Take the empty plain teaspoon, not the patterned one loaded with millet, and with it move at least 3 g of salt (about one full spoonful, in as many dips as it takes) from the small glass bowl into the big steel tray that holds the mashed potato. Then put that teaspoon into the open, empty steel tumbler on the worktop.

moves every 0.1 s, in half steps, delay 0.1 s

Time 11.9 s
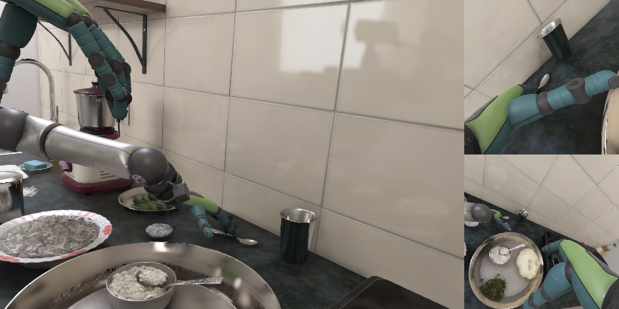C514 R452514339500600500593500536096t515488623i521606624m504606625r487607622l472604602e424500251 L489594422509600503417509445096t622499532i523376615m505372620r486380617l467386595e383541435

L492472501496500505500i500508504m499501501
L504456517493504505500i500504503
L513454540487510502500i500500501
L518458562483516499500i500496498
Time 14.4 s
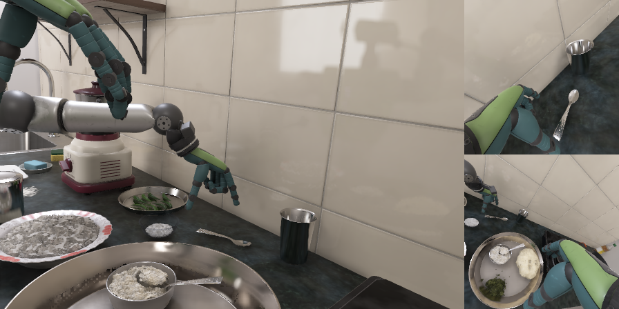C514 R452514339500600500593500536096t515488623i521606624m504606625r487607622l472604602e424500251 L492577443507598480408499462072t515513623i515394623m507457575r490460566l479461560e381533444

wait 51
L498506499500490500500t500492502i499511502
L498512496500482500500t500487501i499517500
L498516496502480501500t500486501i500516496
L500516494500478500500i500512488
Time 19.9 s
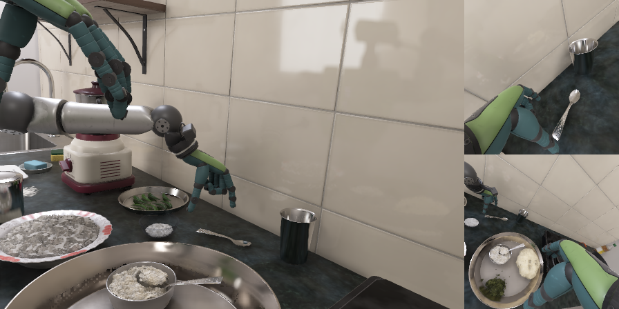C514 R452514339500600500593500535096t515488623i521606624m504606625r487607622l472604602e424500251 L492579442509598481410499456060t515506624i515405625m507457575r490460566l478461559e380534444

L498516493500478500500i501512484
L497516495500478500500t500499497i501511488e503500497
L498514493501478498500t501495493i502510495
L500514494501478498500t501489485i501507499
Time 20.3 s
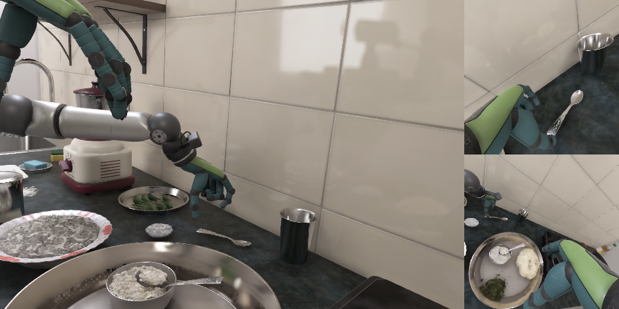C514 R452514339500600500593500535096t515488623i521606624m504606625r487607622l472604602e424500251 L492582441511598482419499441041t515496624i516423609m507457575r490460566l478461559e381535443

L498516493502480501500t501489484
L497516495502482501500t500491489i500502500
L497516495500486500500t500491495
L497516495500492500500t500498499i501502499
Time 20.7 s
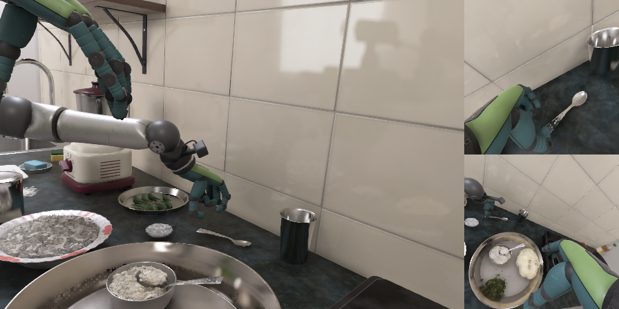C514 R452514339500600500593500535096t515488623i521606624m504606625r487607622l472604602e424500251 L492585440514598486429500430024t516483608i517430608m507457575r490460566l478461559e382536441

L497516495500496500500t500496499i501508497m500500498r500500498l501500498
L497516495500496500500i500499500m500500499r501500500l501500500
L495514496t501496500i500497501r500500501
L495514496m500500501r500500501
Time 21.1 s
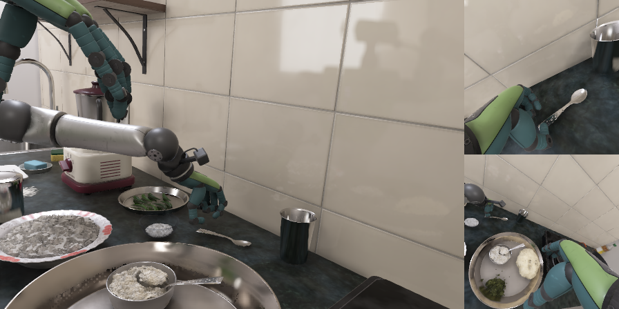C514 R452514339500600500593500536096t515488623i521606624m504606625r487607622l472604602e424500251 L491589439515598486433500426016t516477606i518435606m507457573r490460565l479461559e382538440

L495514496
L495514496i499500500
L495514496
L495514496
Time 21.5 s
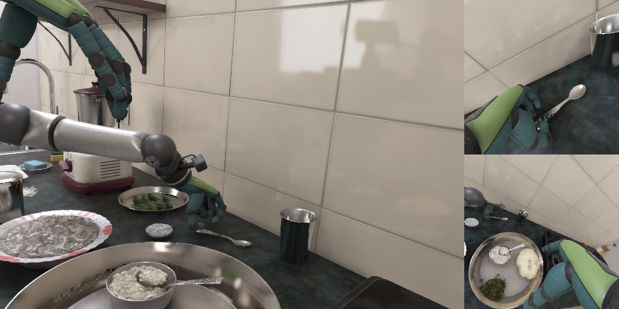C514 R452514339500600500593500536096t515488623i521606624m504606625r487607622l472604602e424500251 L490592438515598486433500426016t517475606i517431607m507457574r490460566l479461559e381539440

hold
hold
hold
L503502500
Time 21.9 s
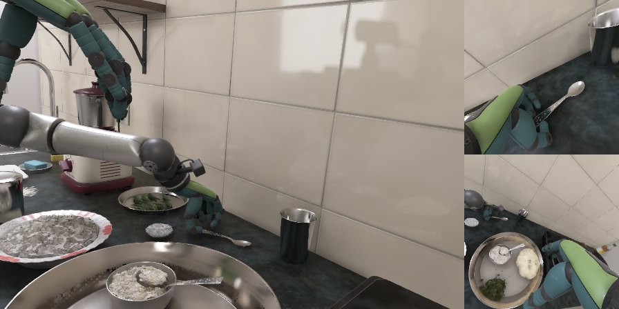C514 R452514339500600500593500535096t515488623i521606624m504606625r487607622l472604602e424500251 L489594437515598486433500426016t517475606i517431607m507457574r490460566l479461559e380540440

L503506500500502500500
L503508500
L500510500
L500510500
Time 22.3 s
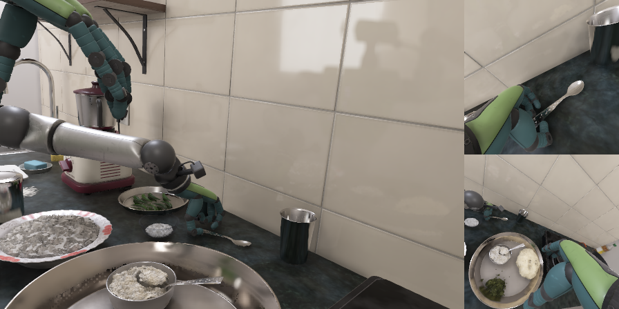C514 R452514339500600500593500535096t515488623i521606624m504606625r487607622l472604602e424500251 L490595437515598486432500426016t517475606i517431607m507457574r490460566l479461559e381541439

L500508500
L500500500
hold
Lt500501501
hold
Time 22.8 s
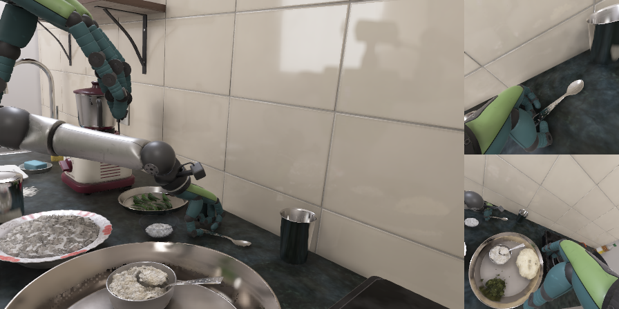C514 R452514339500600500593500535096t515488623i521606624m504606625r487607622l472604602e424500251 L490595437515598486432500426016t517475606i517431607m507457574r490460566l479461559e381541439

hold
Lt499501500
Lt500495500i500505500
hold
Li501505500
Li500505500
Li500505500
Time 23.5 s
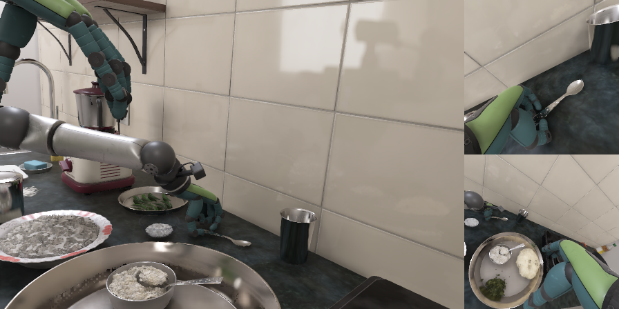C514 R452514339500600500593500535096t515488623i521606624m504606625r487607622l472604602e424500251 L490595437515598486432500426010t517471606i518436607m507457574r490460566l479461559e381541439

Lt500498500i500505500
Lt500497500i500505500
Lt500496500i501505500
Lt500500499i500501499
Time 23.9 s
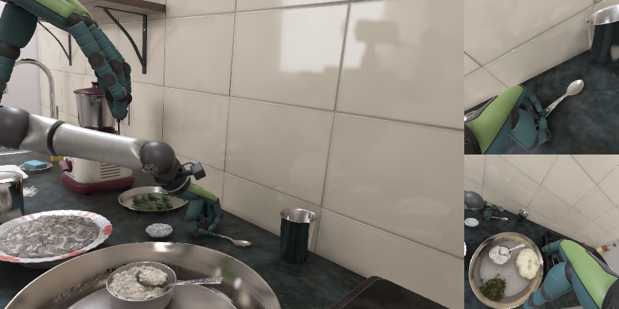C514 R452514339500600500593500535096t515488623i521606624m504606625r487607622l472604602e424500251 L490595437515598486432500426005t517469606i518441608m507457574r490460566l479461559e381541439

Lt500498498i500503498m500500498r500500499l500500499
Lt500498498i500503498m500500497r500500497l500500497
Lt500497499m500500497
Lt500497499i500503499m500500497r500500497l500500498
Lm500500497r500500497l500500498
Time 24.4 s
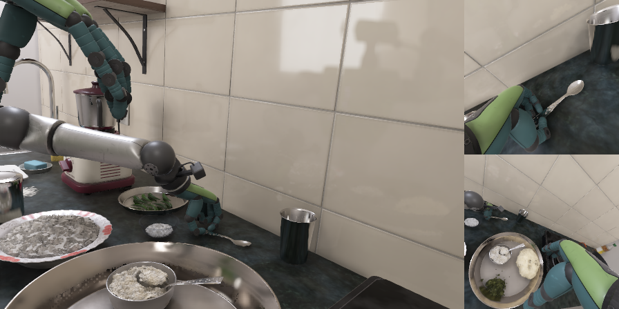C514 R452514339500600500593500535096t515488623i521606624m504606625r487607622l472604602e424500251 L490595437515598486432500426003t518467606i518443607m507457572r490460564l479460557e381541439

Li501504499m500500497r500499498l500499498
L500496500
L498486499
L495468496m500500501
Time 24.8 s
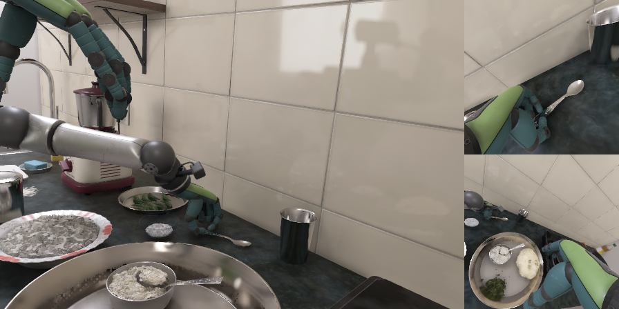C514 R452514339500600500593500535096t515488623i521606624m504606625r487607622l472604602e424500251 L490595437515598486432500426002t518467606i519442608m507457568r490459561l479460555e381541439

L489452491t500496498i500505498l500501501
L480440486500500503500
L470432485503500505500
L458428491508500512500
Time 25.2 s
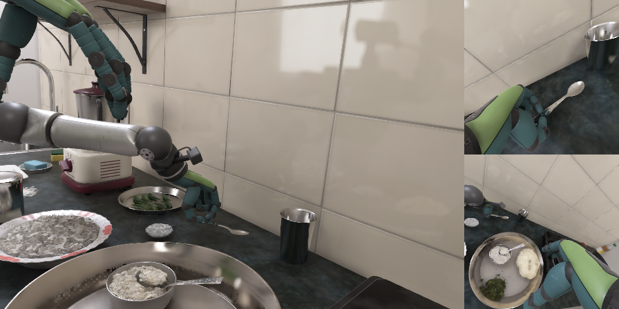C514 R452514339500600500593500536096t515488623i521606624m504606625r487607622l472604602e424500251 L487586435514598486432500426002t518467607i518443608m507457569r490459561l478460555e379538443

L446434501515500523500e495458525
L444444510518502528500
L446452514521502531500
L450462515520500532500
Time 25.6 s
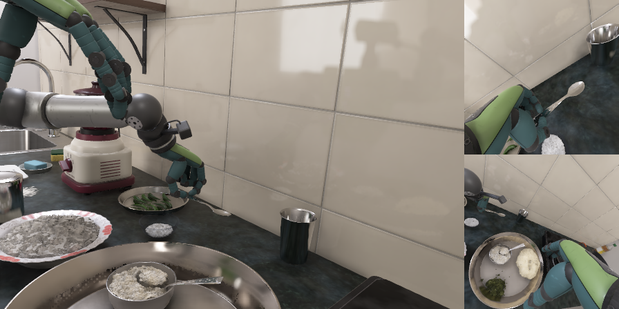C514 R452514339500600500593500536096t515488623i521606624m504606625r487607622l472604602e424500251 L476571436501600496432498426002t518467607i518443608m507457569r490459561l478460556e378531449

L453464515520500532500
L454464514521500531500
L457466511521500531500
L458468509520500532500
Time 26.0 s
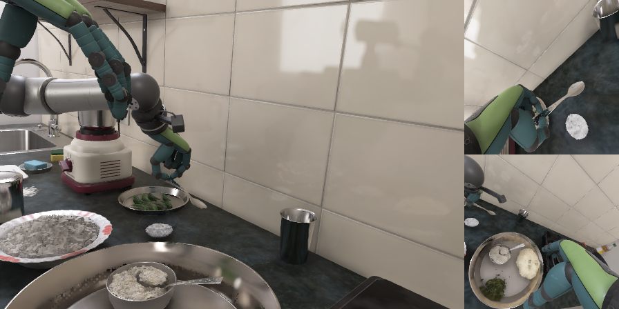C514 R452514339500600500593500535096t515488623i521606624m504606625r487607622l472604602e424500251 L465563440479597511433494426002t518467607i518443608m507457569r490459561l478460556e379524449

L460468510520502532500
L463470510521502531500
L465472507521500531500e512468486
L466482506519500530500e510464488
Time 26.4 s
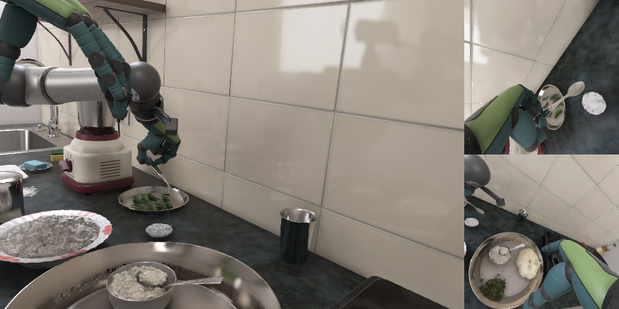C514 R452514339500600500593500535096t515488623i521606624m504606625r487607622l472604602e424500251 L455556442457587526434490425002t518467607i518443608m507457569r490459561l478460556e381518447

L468498504519500527500e508466488
L475516505516500521500e508472488
L487530502508500512500e505484491
L497532500e502494494
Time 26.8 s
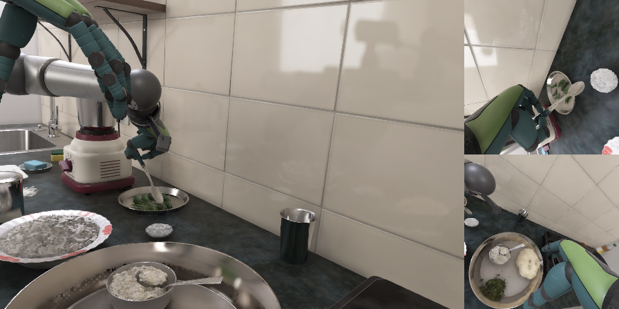C514 R452514339500600500593500536096t515488623i521606624m504606625r487607622l472604602e424500251 L447554444442572537437488424002t518467607i518443608m507457569r490459561l478460556e383511444

L500518500
hold
hold
hold
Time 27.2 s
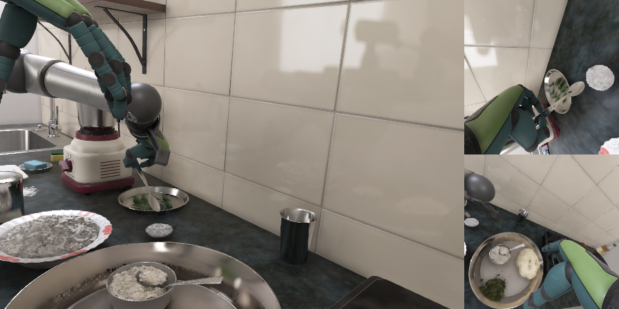C514 R452514339500600500593500536096t515488623i521606624m504606625r487607622l472604602e424500251 L447559444440571538437488423002t518467607i518443608m507457569r490459561l478460556e384510443

L500518497502510501500e497496503
L500536497502518504500e496496505
L497542497500520503500e494502510
L497538497498518499500
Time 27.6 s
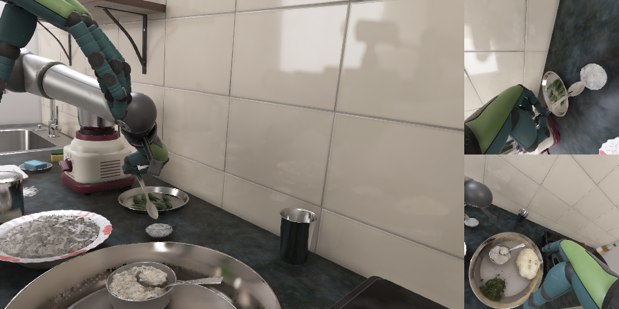C514 R452514339500600500593500535096t515488623i521606624m504606625r487607622l472604602e424500251 L447564444442569543431487429002t518467607i518443608m507457569r490459561l478460556e383510444

L496530499497510495500
L495522503492502491500
L493518505489500488500
L492516506489500485500
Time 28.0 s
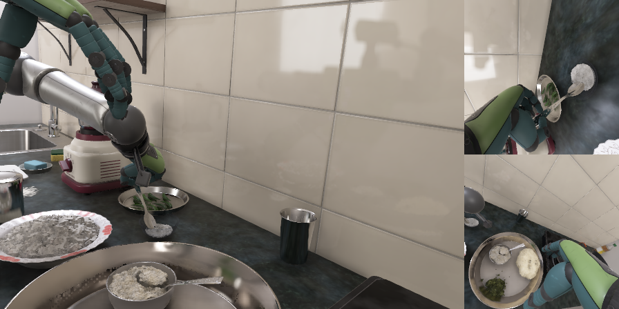C514 R452514339500600500593500535096t515488623i521606624m504606625r487607622l472604602e424500251 L446570444449574544426488434002t518467607i518443608m507457569r490459561l478460556e381512448

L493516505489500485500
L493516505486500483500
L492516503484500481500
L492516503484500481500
